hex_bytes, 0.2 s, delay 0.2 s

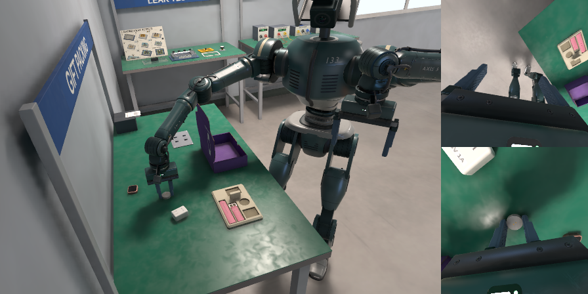R -247 702 819, 0 100 1, -95 0 -31, 32. L 331 400 621, 0 100 0, -84 0 54, 110. Base. Camera 718, -3 53 85, 100 6 0

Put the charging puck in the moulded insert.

857769721800800800BA4800800800800800800000800800800
